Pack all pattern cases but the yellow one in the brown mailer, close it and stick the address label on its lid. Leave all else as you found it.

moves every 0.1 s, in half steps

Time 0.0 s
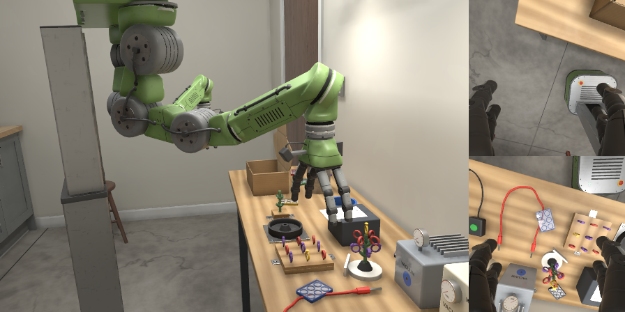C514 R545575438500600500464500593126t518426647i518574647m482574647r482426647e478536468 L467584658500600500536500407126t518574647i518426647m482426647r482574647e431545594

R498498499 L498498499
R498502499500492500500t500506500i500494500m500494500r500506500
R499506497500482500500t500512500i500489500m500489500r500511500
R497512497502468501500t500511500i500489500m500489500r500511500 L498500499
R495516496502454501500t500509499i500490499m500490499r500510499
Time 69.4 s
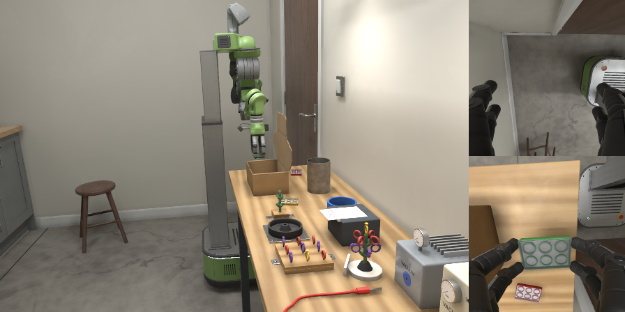C514 R524603676500600500493500600065t518457646i518538646m482540646r482459647e518562749 L538600944500600500508500400126t518574647i518426647m482426647r482574647e519560873

hold
hold
hold
hold
R499502497
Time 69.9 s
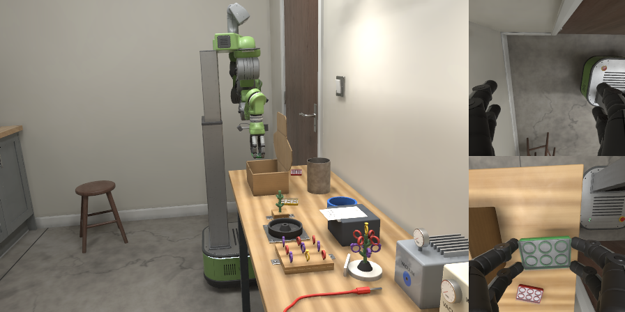C514 R524603676500600500492500600065t518457646i518538646m482540646r482459647e518562749 L538600944500600500508500400126t518574647i518426647m482426647r482574647e519560873

R499502496
R499502496
hold
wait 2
R498496499e500496500 L498496499e500494500
R498486499e500486500 L499486497e500484500
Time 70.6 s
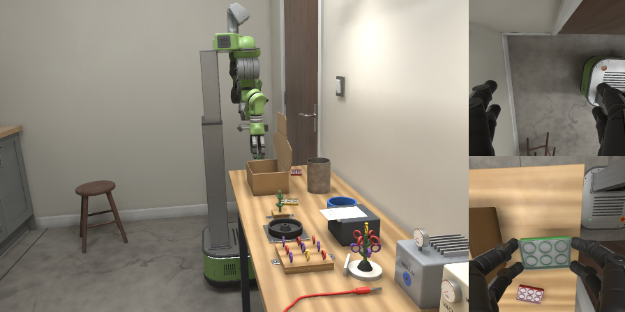C514 R524603675500600500492500600065t518457646i518538646m482540646r482459647e518562748 L538600944500600500508500400126t518574647i518426647m482426647r482574647e519560873

R499474497e501474498 L499472497e500474500
R501462498e501462498 L498458499e499464502
R501456498e501456498 L500452500e499458502
R498456499e501456498 L501454498e500456500
R498456499e501458498 L499456497e500456500
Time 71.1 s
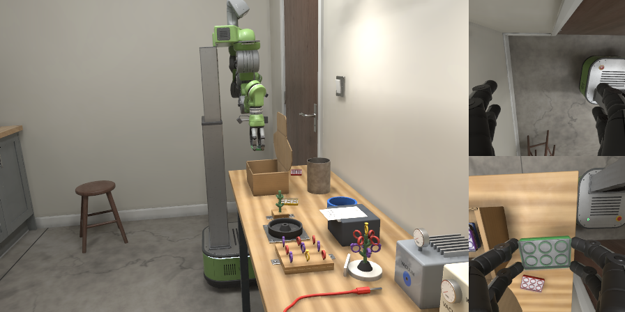C514 R524592675499600500492500600065t518457646i518538646m482540646r482459647e518552748 L539590944500600500508500400126t518574647i518426647m482426647r482574647e519550873

R500456500e501456498 L498456499e500456500
R501458498e500456500 L498456499e500458500
R501458498e501456498 L501456498e500458500
R498458499e501456498 L501456498e500458500
R498458499e500458500 L498458499e500458500
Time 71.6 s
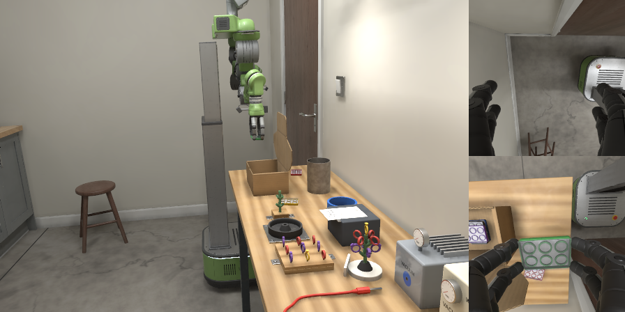C514 R524580675500600500492500600065t518457646i518538646m482540646r482459647e518540748 L539577944500600500508500400126t518574647i518426647m482426647r482574647e519538873

R501460498e500460500 L498460499e500458500
R501462498e501460498 L499460497e500460500
R498468499e500464500 L499464497e500464500
R498478499e501472503 L499476497e499472497
Re500486500 Le500486500
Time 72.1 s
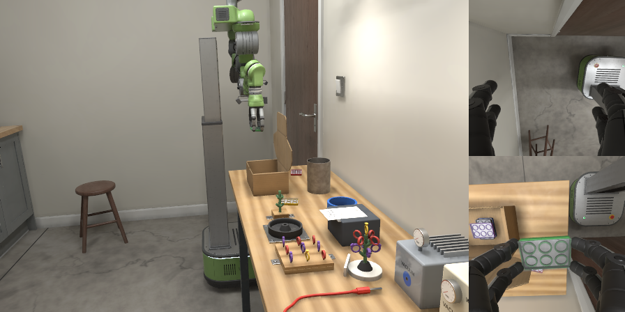C514 R524571675500600500492500600065t518457646i518538646m482540646r482459647e518530748 L538568944500600500508500400126t518574647i518426647m482426647r482574647e519528873

hold
L500498500
hold
hold
B499500500
B494500500
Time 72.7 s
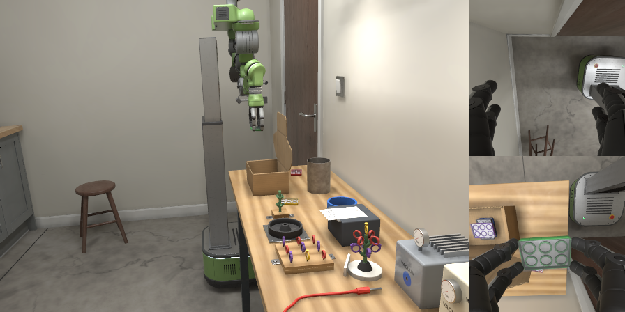C514 R524571675500600500492500600065t518457646i518538646m482540646r482459647e518530748 L538568944500600500508500400126t518574647i518426647m482426647r482574647e519527873

B487499500
B478499500
B470499500
B463498500
B457498500
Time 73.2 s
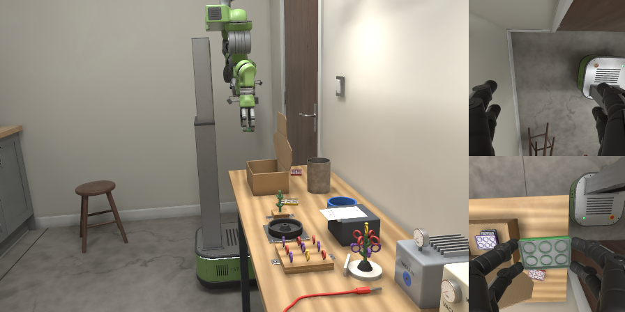C514 R511571674499600500492500600065t518457646i518538646m482540646r482459647e505530747 L526568942500600500508500400126t518574647i518426647m482426647r482574647e506527871

B451498500
B446497500
B442497500
B438497500
B436497500
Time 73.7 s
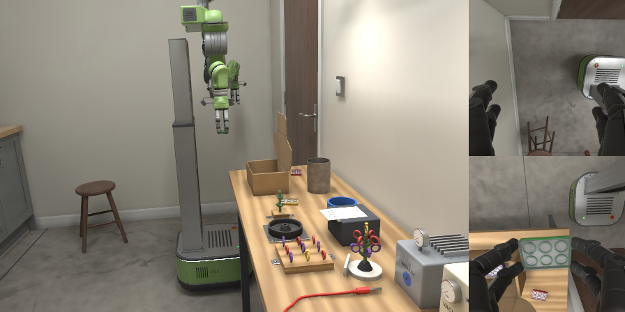C514 R481571670499600500492500600065t518457646i518538646m482540646r482459647e475530743 L496568938500600500508500400126t518574647i518426647m482426647r482574647e476527867

B436497501
B436497501
B436497500
B438497500
B442497500
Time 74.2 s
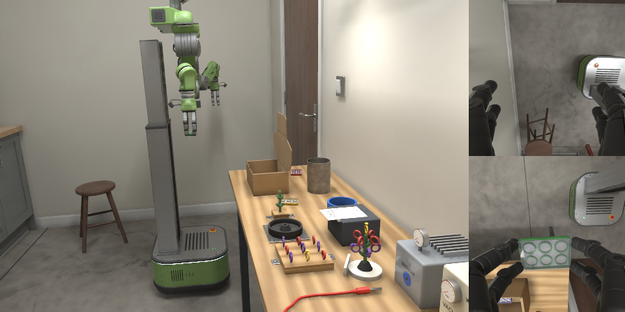C514 R446571665500600500492500600065t518457646i518538646m482540646r482459647e440530738 L460568934500600500508500400126t518574647i518426647m482426647r482574647e441527863

B447498500
B451498500
B457498500
B464498500
B471499500
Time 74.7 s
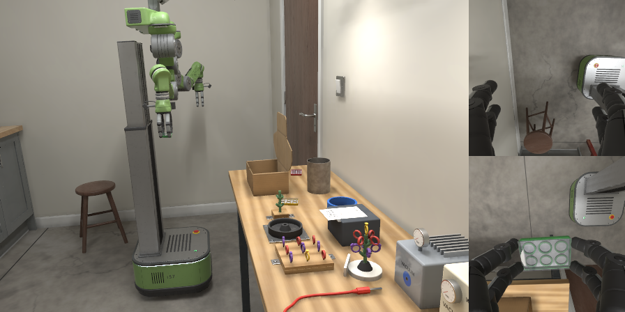C514 R420571662500600500492500600065t518457646i518538646m482540646r482459647e415530735 L434568930500600500508500400126t518574647i518426647m482426647r482574647e416527859

B479499500
B487499500
hold
B500497500
B502492499
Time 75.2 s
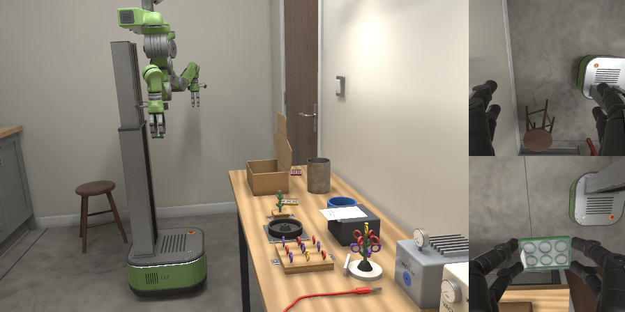C514 R414570661500600500492500600065t518457646i518538646m482540646r482459647e409530734 L428568929500600500508500400126t518574647i518426647m482426647r482574647e410527858

B503485497
B504478496
B505472496
B505466495
B506461494
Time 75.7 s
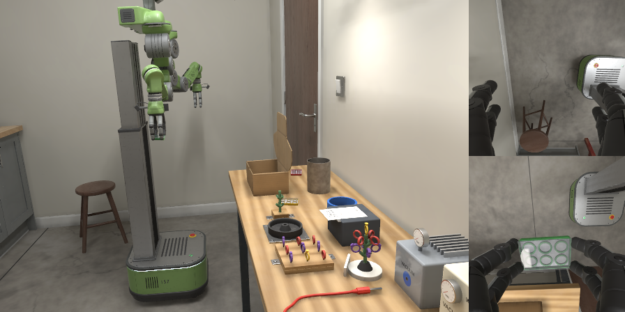C514 R416571647500600500494500600065t518457646i518538646m482540646r482459647e412530720 L434568916500600500507500400126t518574647i518426647m482426647r482574647e414527845

B508456493
B509452492
B510448492
B510444491
B510440491
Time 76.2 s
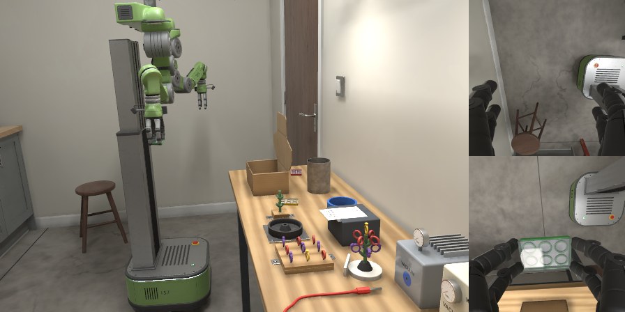C514 R420570620500600500496500600065t518457646i518538646m482540646r482459647e417530693 L446568888500600500504500400126t518574647i518426647m482426647r482574647e423527818

B511437490
B512435490
B512433489
B511432489
B512432489
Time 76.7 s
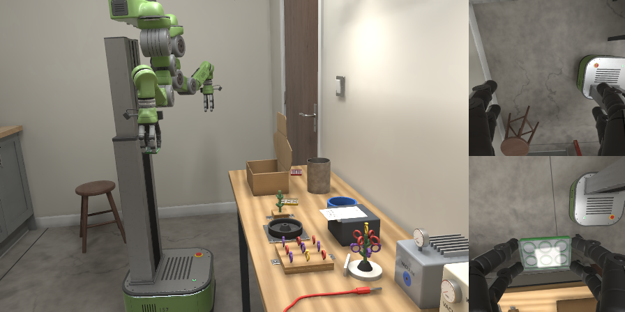C514 R422571583500600500500500600065t518457646i518538646m482540646r482459647e422530657 L459568850500600500500500400126t518574647i518426647m482426647r482574647e434527781

B512432490
B512432490
B511434490
B511436490
B511439490
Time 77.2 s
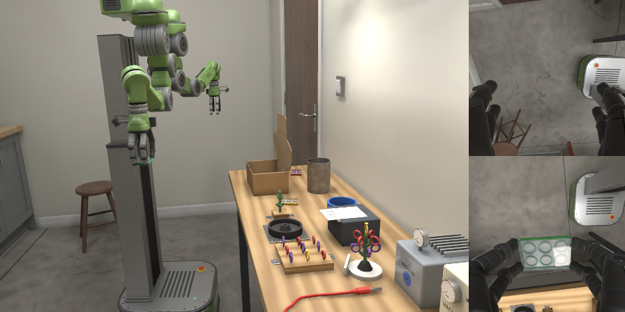C514 R424571545499600500504500600065t518457646i518538646m482540646r482459647e427530619 L471568810500600500496500400126t518574647i518426647m482426647r482574647e443527743

B511441490
B510445491
B509449492
B508453493
B507458493
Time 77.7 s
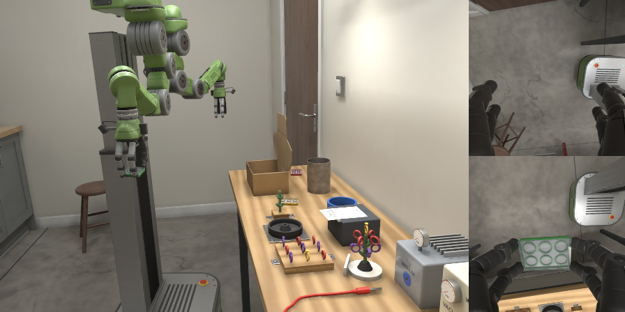C514 R424571515499600500508500600065t518457646i518538646m482540646r482459647e429530589 L480568778500600500493500400126t518574647i518426647m482426647r482574647e449527712

B507463494
B506469495
B505474496
B503481497
B502487498
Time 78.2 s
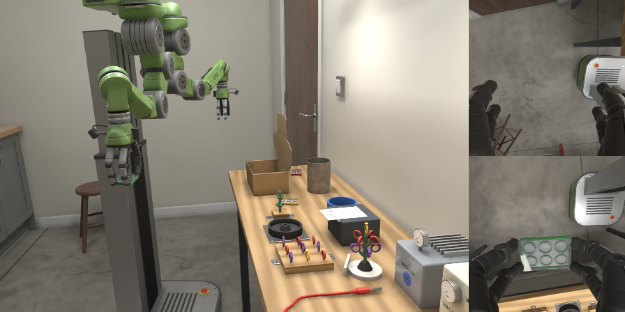C514 R423571498499600500509500600065t518457646i518538646m482540646r482459647e430530572 L484568761500600500491500400126t518574647i518426647m482426647r482574647e453527694

B501493499
hold
hold
hold
hold
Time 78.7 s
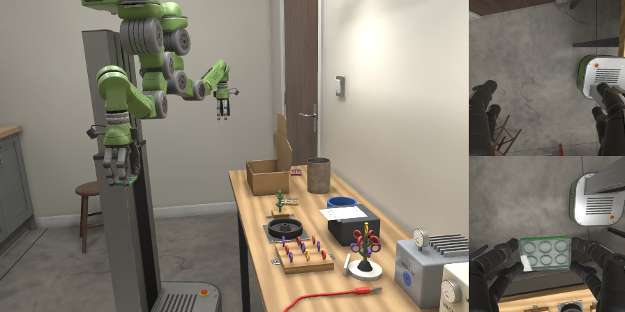C514 R423570497500600500510500600065t518457646i518538646m482540646r482459647e430530570 L484568760500600500491500400126t518574647i518426647m482426647r482574647e453527693

hold
hold
R512506487 L509502486500502500500t500494500i500506500m500506500r500494500
R530510478 L523508474500506500500t500489500i500511500m500511500r500489500
R553516466502498501500 L538514458500510500500t500489500i500512500m500512500r500488500
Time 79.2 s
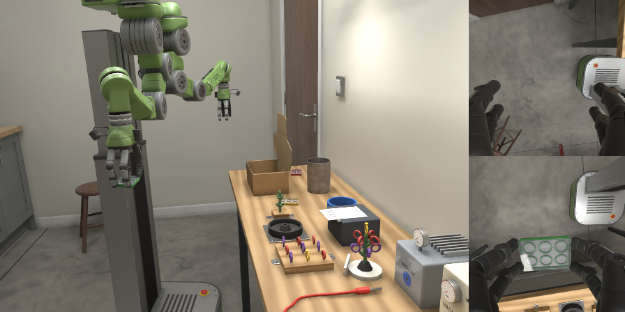C514 R426572495499600500510500600065t518457646i518538646m482540646r482459647e430531568 L486569757500600500489500401119t518568647i518432647m482432647r482568647e453528691

R569522459 L551518445500514500500t500491500i500511500m500511500r500489500
R583526455504498501500 L560524435500518500500t500494500i500511500m500511500r500489500
R593528458508498502500 L565526428500520500500t500495500i500511500m500511500r500489500
R600526469510496503500e520498441 L567524427500524500500t500495500i500511500m500511500r500489500
R602526482511496504500e528492446 L566526429498526499500t500493500i500509500m500509500r500491500
